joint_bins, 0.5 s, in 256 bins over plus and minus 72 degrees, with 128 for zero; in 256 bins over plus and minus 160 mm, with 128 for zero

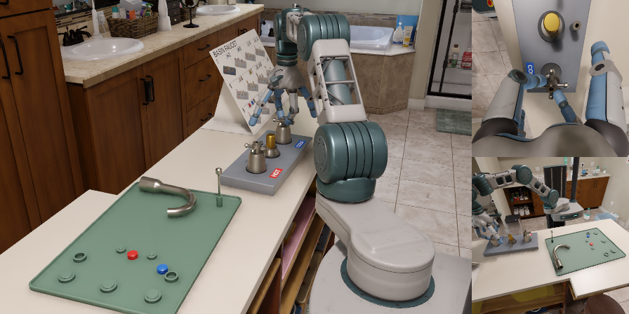R joints 53 8 40 62 0 78 -12, 391 -558 107, 0 0 -100, 64 -76 0, 24, tips 0 -22 156, 101 0 155, 0 21 157, -98 0 156. Torso joints 585. Base. Camera 83 696 589, 31 -85 -43, -94 -34 -1

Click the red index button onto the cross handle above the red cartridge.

122 129 112 139 128 133 136 47 128 126 129 144 128 116 128 131 129 109 128 116 128 128 128 128
